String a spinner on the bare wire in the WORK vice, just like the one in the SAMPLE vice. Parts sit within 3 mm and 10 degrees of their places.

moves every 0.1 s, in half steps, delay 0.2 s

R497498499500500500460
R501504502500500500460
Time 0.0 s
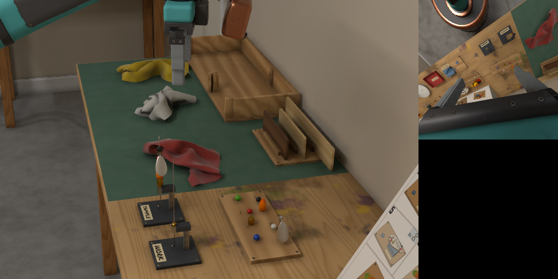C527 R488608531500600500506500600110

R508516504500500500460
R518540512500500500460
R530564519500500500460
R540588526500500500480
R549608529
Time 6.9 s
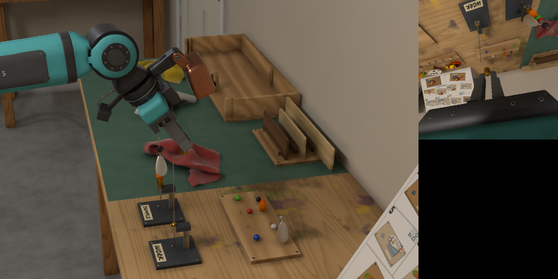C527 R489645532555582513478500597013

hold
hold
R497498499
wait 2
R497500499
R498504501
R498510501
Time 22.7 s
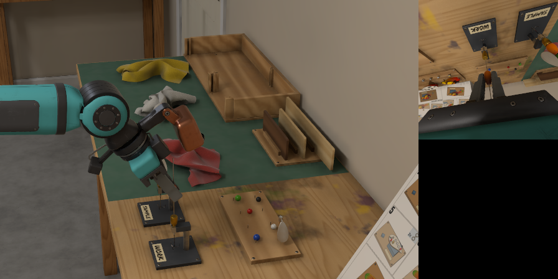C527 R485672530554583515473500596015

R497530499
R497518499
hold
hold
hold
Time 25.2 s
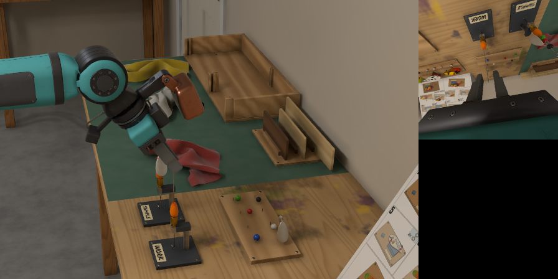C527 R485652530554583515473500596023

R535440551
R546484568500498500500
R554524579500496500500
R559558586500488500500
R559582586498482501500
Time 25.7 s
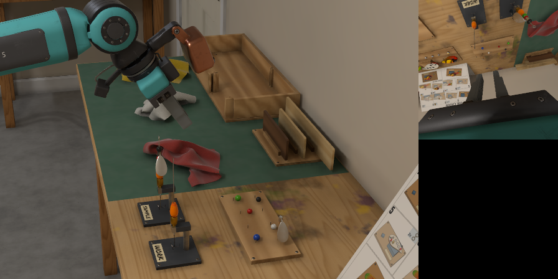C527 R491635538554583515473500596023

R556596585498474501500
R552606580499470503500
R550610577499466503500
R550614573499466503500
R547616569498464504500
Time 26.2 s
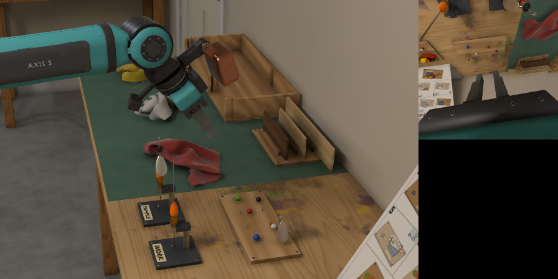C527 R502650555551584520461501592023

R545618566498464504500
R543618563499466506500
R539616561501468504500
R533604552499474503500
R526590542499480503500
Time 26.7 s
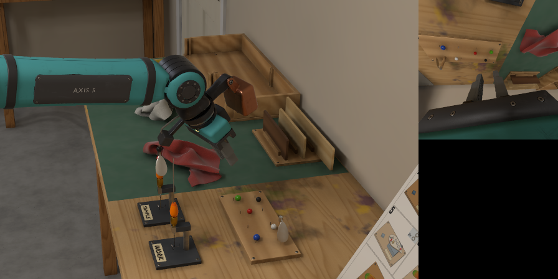C527 R512674569542586530441501580023

R519568528500488500500
R512550518500492500500
R506528508
hold
hold
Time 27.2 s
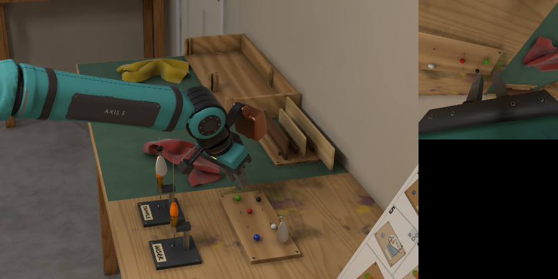C527 R518692577536587535430501572023

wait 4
R499496498
hold
hold
R499506498
R499518498
R499530498
R499532498
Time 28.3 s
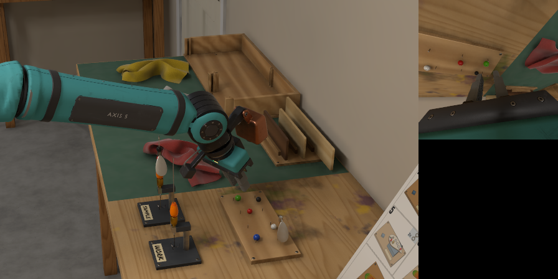C527 R519694578536587535430501571023

R499530498
R498522497
R498514497
hold
hold
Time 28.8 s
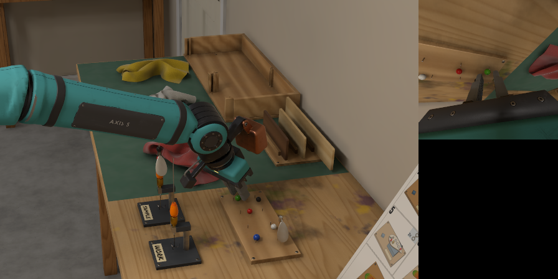C527 R519700578536587535430501571023

hold
hold
R497496499500500500485
hold
hold
R499498498
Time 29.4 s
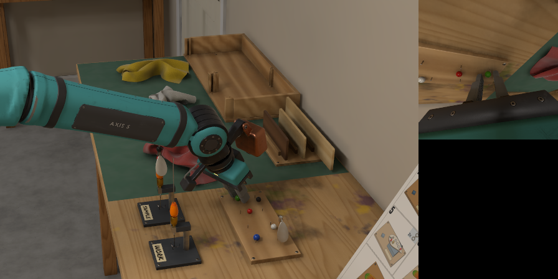C527 R519701578536587535430501571015

hold
R499498498500500500495
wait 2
R499482498
R498464497
R492436488502502499500
R481414476500506500500
R467398455500512500500
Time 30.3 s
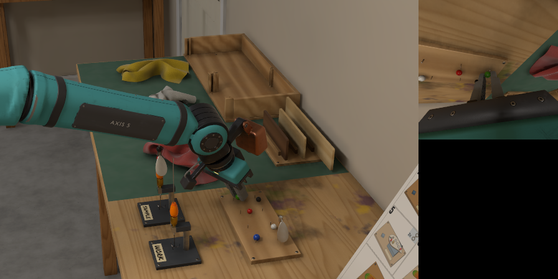C527 R519699578536587535430501571013

R453390438500518500500
R444388422500524500500
R439392414500526500500
R435396409500528500500
R433400405500526500500
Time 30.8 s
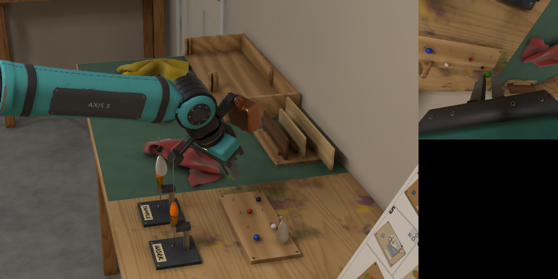C527 R513681569539586532436500577013

R431402402500524500500
R430404400498520501500
R430410400
R429416403
R435428411
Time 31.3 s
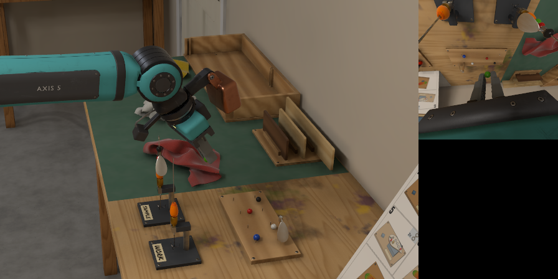C527 R500661551544586525450500587013

R442442421
R454464439
R468484456
R480496475
hold
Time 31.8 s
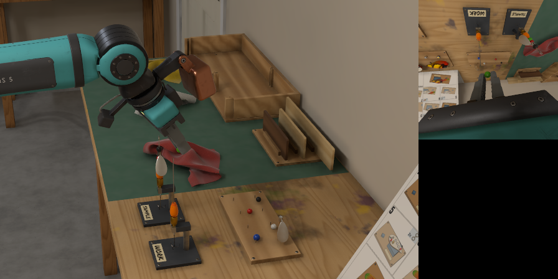C527 R488648534544587524452500588013

hold
hold
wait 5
R497502499
R497504499
R497508499
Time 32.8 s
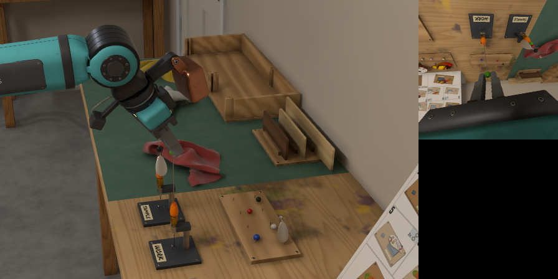C527 R486647530544587523452500588013

R498510501
R498512501
R498512501
R497510499
R497506499
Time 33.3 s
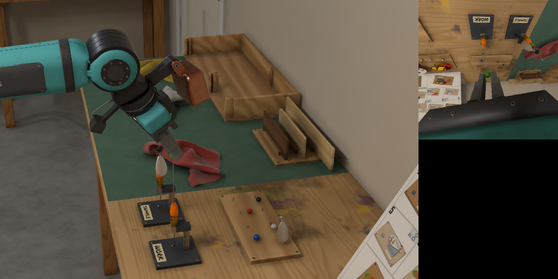C527 R485650531544587523452500588013

hold
hold
hold
R497512499
R497528499
R497552499
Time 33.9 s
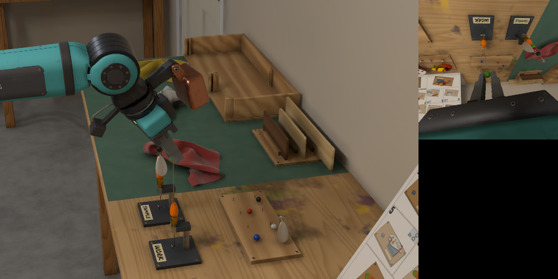C527 R485651530544587524452500588013

R497570499
R497576499
R497576499
R497566499
R497556499
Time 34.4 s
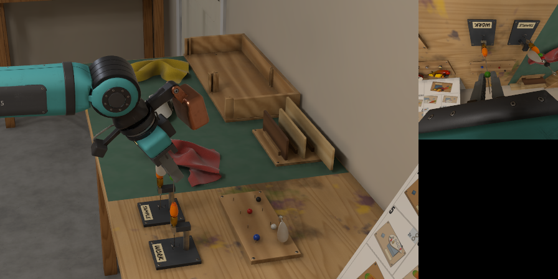C527 R485662530544587524452500588013

R498542501
R497532499
hold
R497508499
hold
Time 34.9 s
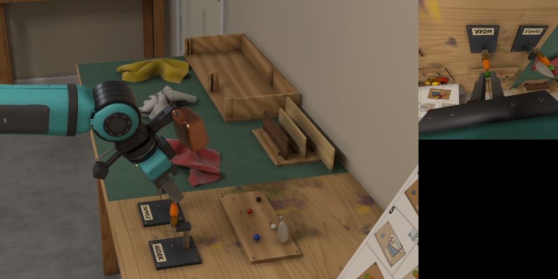C527 R485673530544587523452500588013

hold
hold
R498498501500500500510
R498498501500500500508
hold
hold
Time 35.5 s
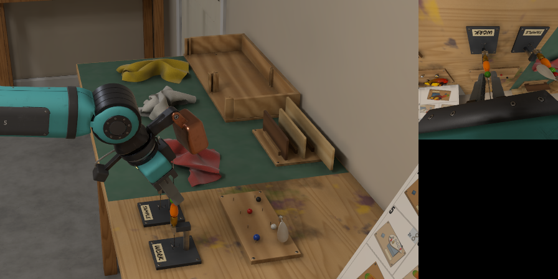C527 R485673530544587524452500588023

hold
R499498498
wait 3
R497486499
R497468499
R497442499
R498416501
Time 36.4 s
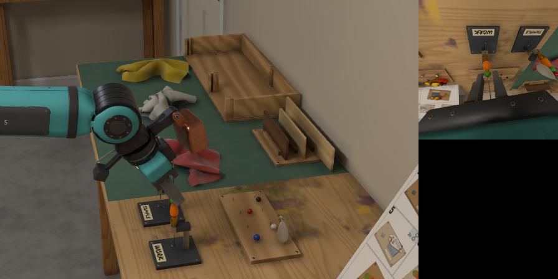C527 R485673530544587524452500588021

R498394501
R501382502
R506388505500502500500
R515406514
R528440527500504500500
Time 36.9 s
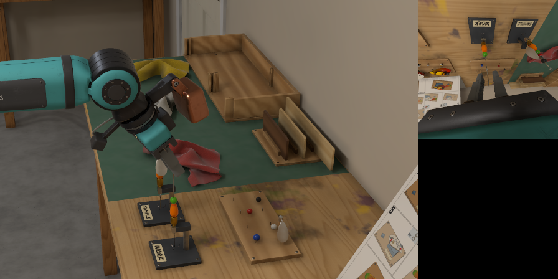C527 R486655531544587523452500588021

R544474540500504500500
R560514553500506500500
R572546563499508503500
R577572566499508503500
R577586566499510503500
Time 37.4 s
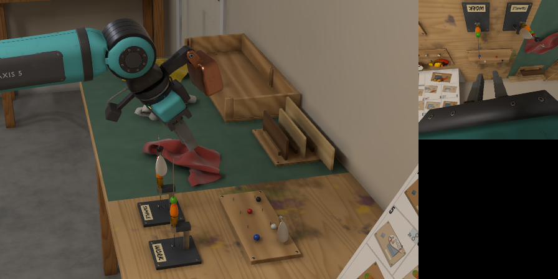C527 R493647537544587522455500589021

R574594566498508501500
R572598563498508501500
R569602562500506500500
R567604559500506500500
R563606557
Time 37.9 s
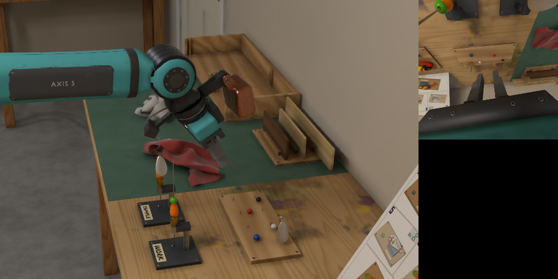C527 R509665550543588518461500592021

R560604553
R552594544
R542580537
R530562526
R518546516
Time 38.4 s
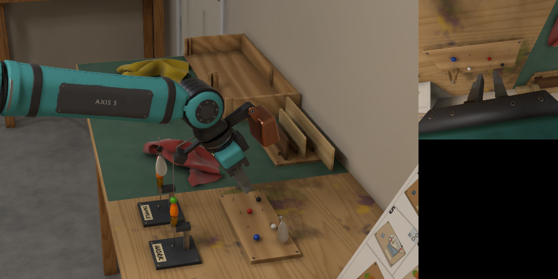C527 R521686561543588517463500593021

R510526508
hold
hold
hold
hold
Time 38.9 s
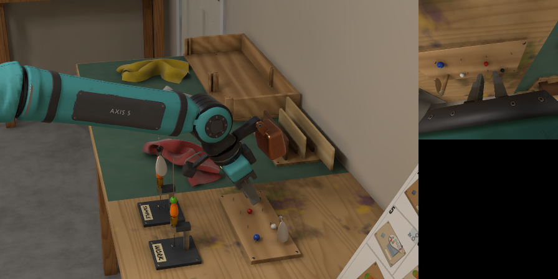C527 R525694564544588517463500593021

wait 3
R499496498
hold
hold
R498508497
R498518497
R498528497
R499532498
R499530498
R497524499
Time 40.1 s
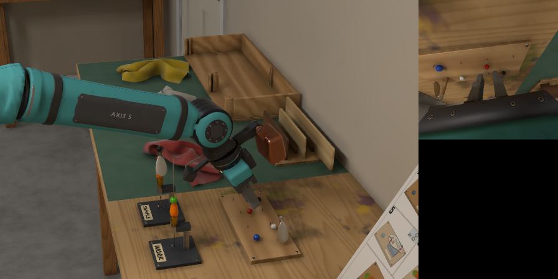C527 R525697564544588517463500593021

hold
R497504499
hold
R499498498
hold
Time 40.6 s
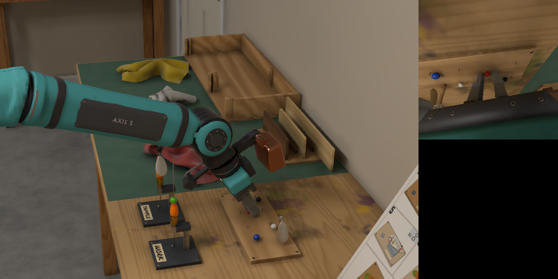C527 R525701564544588517463500593021

hold
R499496498500500500486
hold
hold
hold
hold
R498498497500500500496
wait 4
R497484499
